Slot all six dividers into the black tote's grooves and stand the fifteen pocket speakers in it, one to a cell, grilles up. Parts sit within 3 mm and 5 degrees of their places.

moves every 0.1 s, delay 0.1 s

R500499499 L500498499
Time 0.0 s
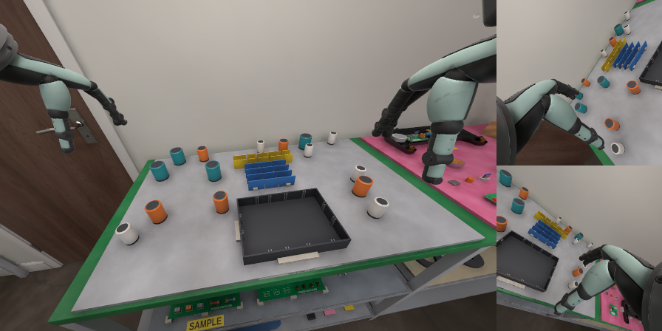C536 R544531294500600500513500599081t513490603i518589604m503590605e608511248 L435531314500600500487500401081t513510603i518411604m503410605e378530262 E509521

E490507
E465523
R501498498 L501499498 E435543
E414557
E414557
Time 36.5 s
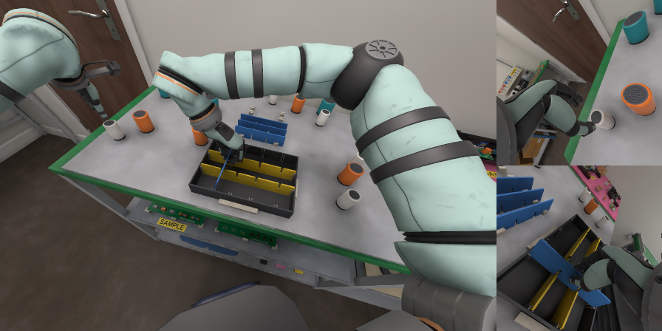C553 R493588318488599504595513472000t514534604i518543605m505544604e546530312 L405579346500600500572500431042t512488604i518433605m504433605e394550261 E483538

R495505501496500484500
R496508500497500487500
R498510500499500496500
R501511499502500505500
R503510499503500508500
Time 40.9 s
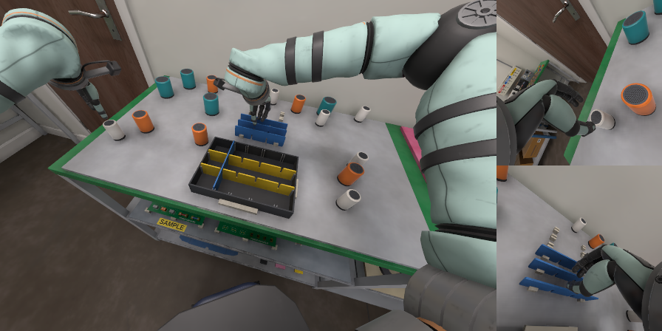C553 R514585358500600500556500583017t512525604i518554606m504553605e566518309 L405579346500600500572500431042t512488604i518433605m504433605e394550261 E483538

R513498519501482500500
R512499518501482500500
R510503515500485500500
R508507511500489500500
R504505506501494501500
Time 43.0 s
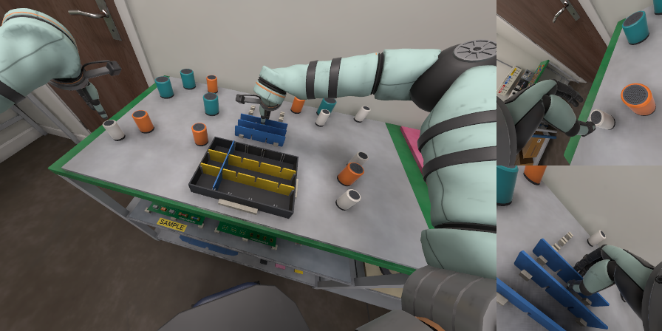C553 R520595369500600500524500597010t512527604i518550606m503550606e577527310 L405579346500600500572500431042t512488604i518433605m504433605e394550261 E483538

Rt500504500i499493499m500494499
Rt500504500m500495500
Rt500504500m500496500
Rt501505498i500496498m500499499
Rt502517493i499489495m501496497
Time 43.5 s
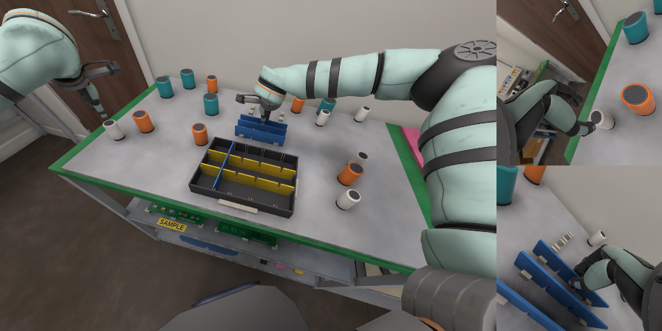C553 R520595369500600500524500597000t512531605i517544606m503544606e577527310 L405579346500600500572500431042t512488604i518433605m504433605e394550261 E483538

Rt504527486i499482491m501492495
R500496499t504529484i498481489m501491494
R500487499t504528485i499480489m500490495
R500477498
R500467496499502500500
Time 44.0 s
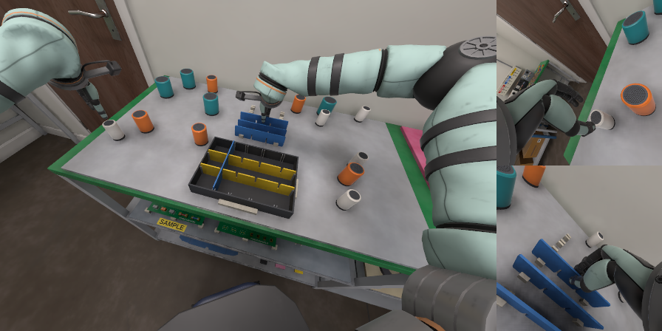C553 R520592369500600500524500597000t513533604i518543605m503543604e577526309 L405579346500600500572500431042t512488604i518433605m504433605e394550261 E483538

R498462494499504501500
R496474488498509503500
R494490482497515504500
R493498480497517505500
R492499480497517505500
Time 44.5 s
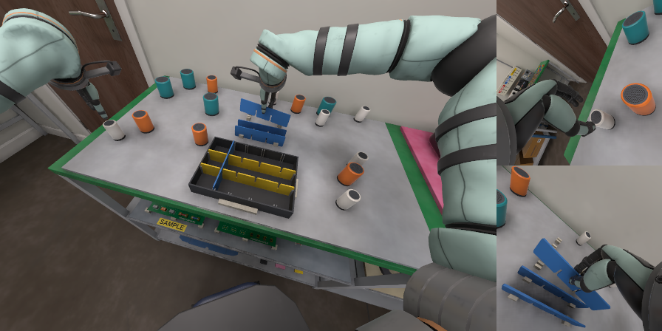C553 R518580363495600497540505592000t513533604i517543605m501542604e576519307 L405579346500600500572500431042t512488604i518433605m504433605e394550261 E483538

R493500479497517505500
R493499479497517505500
R493499479497517505500
R493499479496517505500
R493499479496517505500
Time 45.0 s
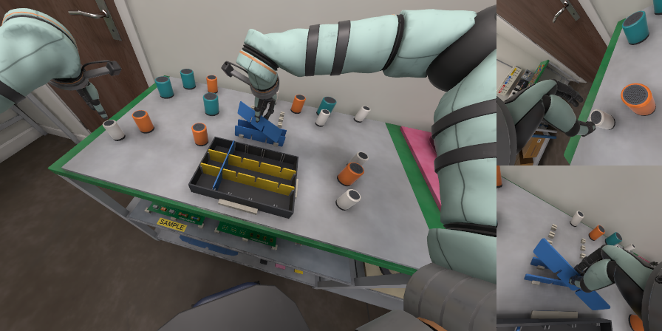C553 R513581352483599495566515574000t513533604i517543605m501542604e573517307 L405579346500600500572500431042t512488604i518433605m504433605e394550261 E483538

R493499479497517505500
R493499479497517505500
R493499479497517505500
R493499479497516505500t503528485m503491495
R493499479496516505500
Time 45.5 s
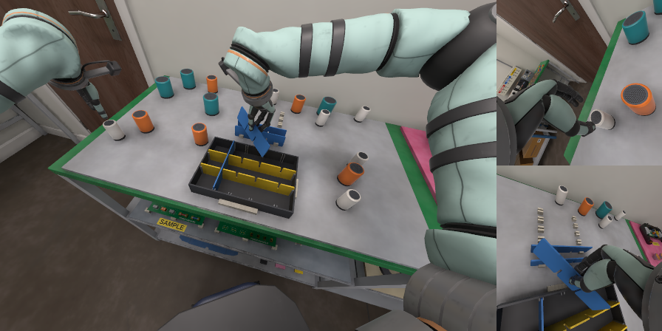C553 R509581341472596497584526548000t513533604i517543605m502543604e571517308 L405579346500600500572500431042t512488604i518433605m504433605e394550261 E483538

R493500479496517505500
R494500479497517505500
R493499478497517505500
R493499478496517505500
R493499479496517505500
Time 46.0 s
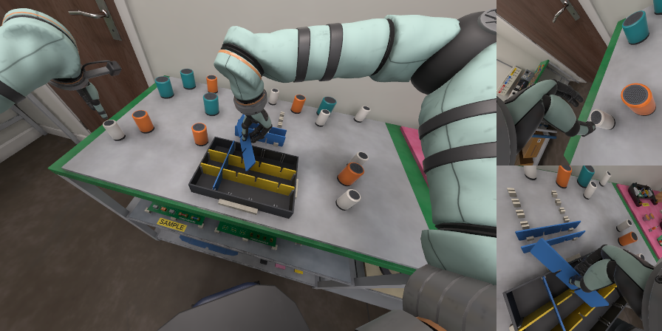C553 R505581329463593501592536517000t513533604i518542605m507543605e570520309 L405579346500600500572500431042t512488604i518433605m504433605e394550261 E483538

R493499479497517505500
R493500479497516505500
R493499479497516505500e500515505
R495499482497514505500e501513504
R496499487498510504500e500510503
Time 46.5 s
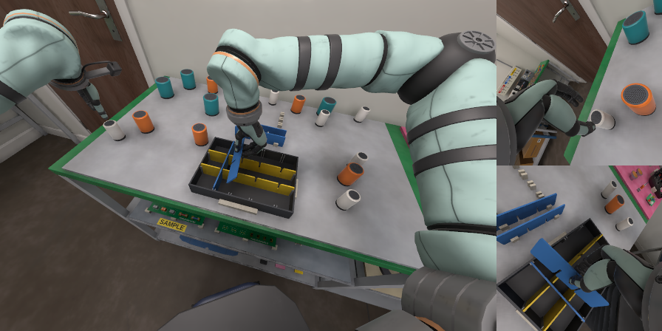C553 R501582319456589509588545486000t513533604i518542605m507543605e570525311 L405579346500600500572500431042t512488604i518433605m504433605e394551261 E483538

R498499492499505502500e499506502
hold
hold
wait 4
Rt504528485i498481490m498490494
hold
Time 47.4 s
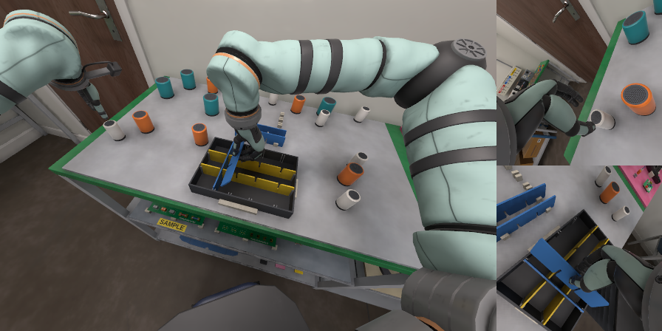C553 R500582317454588511586547479000t513533604i518542605m507543605e570527311 L405579346500600500572500431042t512488604i518433605m504433605e394551261 E483538

hold
R504503498499501502500
R508507496499502504500
R512509496
R513510496
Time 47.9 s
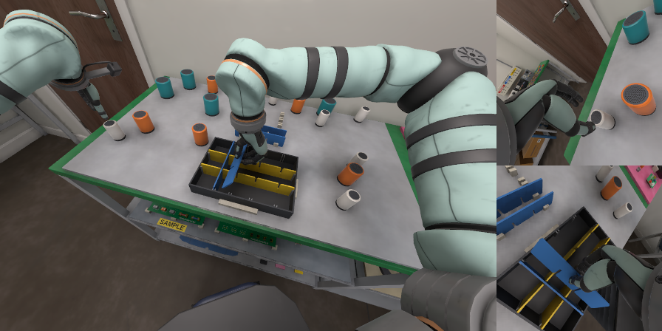C553 R502584316452587511584549477000t513533604i518542605m506543605e573529311 L405579346500600500572500431042t512488604i518433605m504433605e394551261 E483538

R511508496
R508506497499500499500
R501502499498500492500
R495499500496500485500
R491497501495500482500
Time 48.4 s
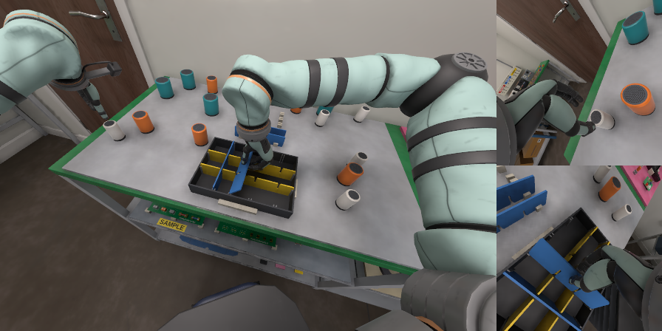C553 R505588315462592508589539476000t513533604i518542605m506543605e571529312 L405579346500600500572500431042t512488604i518433605m504433605e394551261 E483538

R492498501496500482500
R495499500498500489500t504527485m499489493
hold
hold
Rm502492495
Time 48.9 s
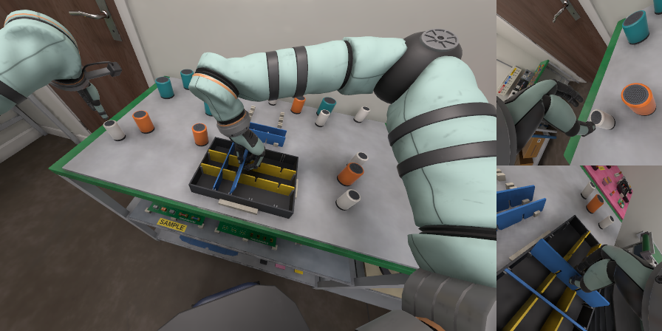C553 R503588315478597504594523475000t513533604i518542605m501543604e561526312 L405579346500600500572500431042t512488604i518433605m504433605e394551261 E483538

R500500499500500499500
R498500499498500494500
R495501500497500487500
R493504501496500484500
R493508501496500484500
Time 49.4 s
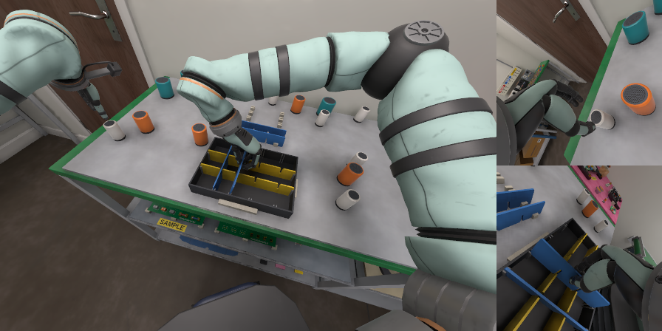C553 R502588316491600501596509474000t513533604i518542605m502543604e554524312 L405579346500600500572500431042t512488604i518433605m504433605e394551261 E483538

R496510500498500490500
R499511499500500498500
R502511499
R502508499501500503500t503523489i498483491
R501504499t501510496i499493497m501497498
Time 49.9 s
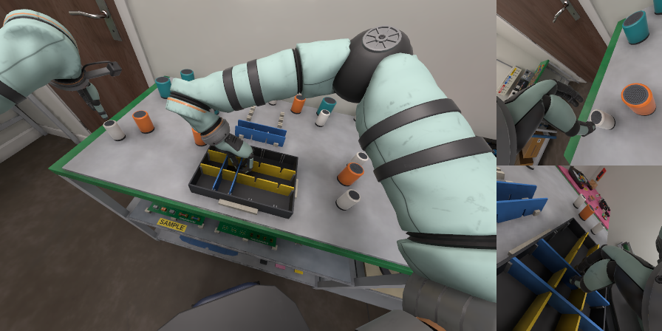C553 R501594316502600498597498474000t513533604i518542605m502543604e544526311 L405579346500600500572500431042t512488604i518433605m504433605e394551261 E483538

Rt500499500i500501500m500501500
Rt500499500i500501500
Rt500499500i500502500m499502500
Rt500499500i500502500m500502500
Rt500496500i500505500m500505500
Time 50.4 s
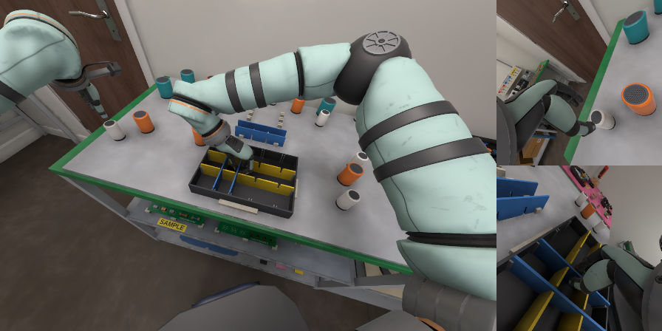C553 R501595316500600499597500474002t512531604i518545605m502545604e545527312 L405579346500600500572500431042t512488604i518433605m504433605e394551261 E483538

Rt500492500i500509500m501508500
Rt500494501m501507501
Rt500498501i500505500
hold
hold
hold
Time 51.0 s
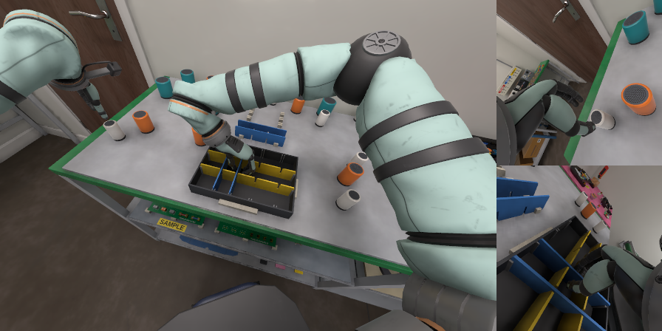C553 R501595316500600499597500474016t512525605i518554605m503554605e545527312 L405579346500600500572500431042t512488604i518433605m504433605e394551261 E483538

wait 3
R501498499
R501490499
R501480499500499500500
R503477503500495500500
R504479508500491500500
R506486512500487500500
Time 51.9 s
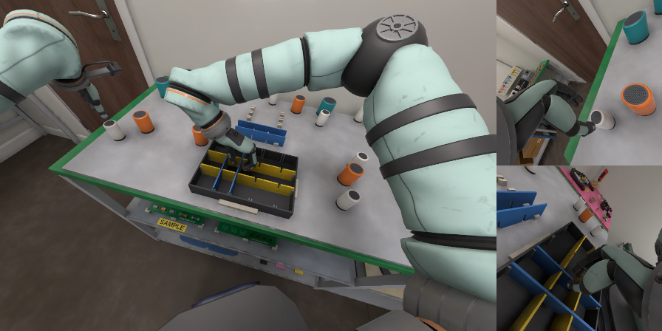C553 R502589317500600499597500477015t512525605i518554605m503554605e546522310 L405579346500600500572500431042t512488604i518433605m504433605e394551261 E483538

R507494516500483500500
R508498517500481500500
R508499517501481500500
R508499517501482500500
R508498517501482500500
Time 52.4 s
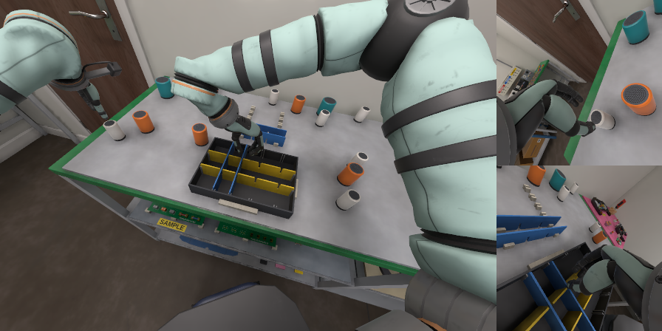C553 R505586325500600499600500508015t512525605i518554605m503554605e548515308 L405579346500600500572500431042t512488604i518433605m504433605e394551261 E483538

R508498517501481500500
R508499516500481501500
R508499517500482501500
R508498517501482500500
R508498516501482500500
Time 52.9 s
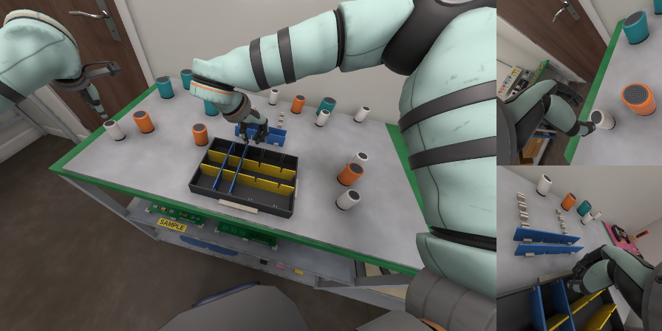C553 R509586336500600499591501542015t512525605i518554605m503554605e553513307 L405579346500600500572500431042t512488604i518433605m504433605e394551261 E483538

R507498516500481500500e514504502
R508499517500481500500
R508499517501482500500
R508499517501482501500
R508498517500482501500
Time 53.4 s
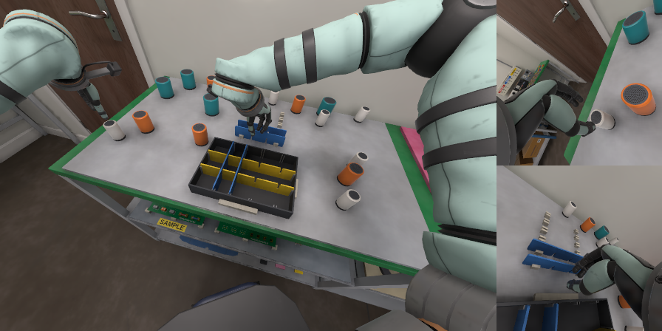C553 R512586345501600499570500571015t512525605i518554605m503554605e562513307 L405579346500600500572500431042t512488604i518433605m504433605e394551261 E483538

R508498517500482500500
R508499516501482500500
R508499516501481500500
R507499516501481500500
R506502514500485501500
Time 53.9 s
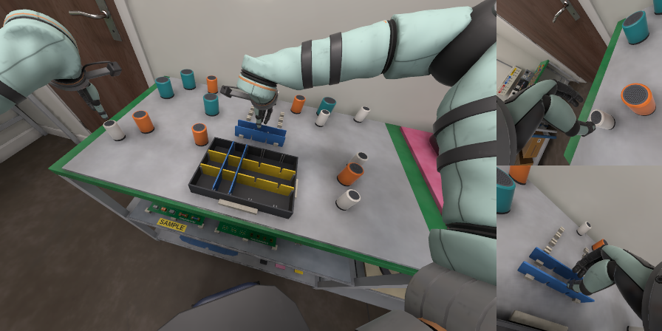C553 R516586355501600500541500591015t512525605i518554605m503554605e572515306 L405579346500600500572500431042t512488604i518433605m504433605e394551261 E483538

R505506511500489501500
R503505506501493500500
hold
hold
hold
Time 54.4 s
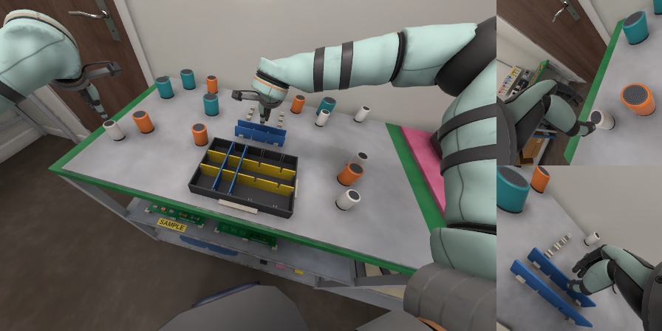C553 R518588360500600500523500597015t512525605i518554605m503554605e577518306 L405579346500600500572500431042t512488604i518433605m504433605e394551261 E483538

hold
R500506499
R500514499499501501500
R500516499
R500514500
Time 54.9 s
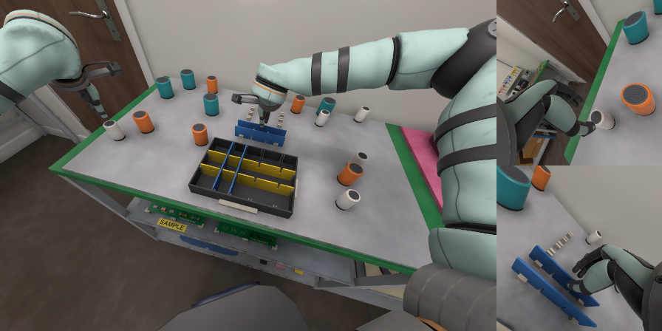C553 R518591361500600500524500597015t512525605i518554605m503554605e577520307 L405579346500600500572500431042t512488604i518433605m504433605e394551261 E483538

R500508499
hold
hold
Rt500505500i500497500m501497500
Rt500507500i500495500m501495500
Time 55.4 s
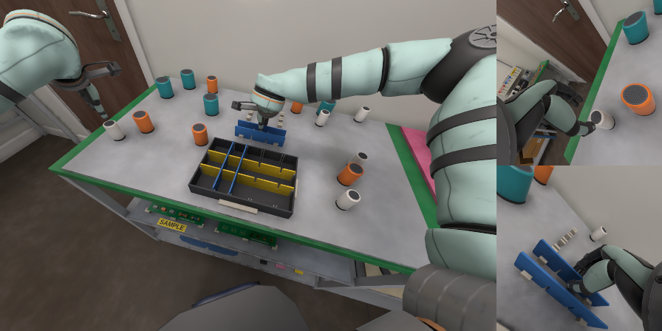C553 R518595361500600500524501597015t512525605i518554605m503554605e576522308 L405579346500600500572500431042t512488604i518433605m504433605e394551261 E483538

Rt500507500i500495500m500495500
Rt500506500i500495500m500495500
Rt500506500i500495500m500495500
Ri500495500m500494500
Rt500503499i500495500m500499500
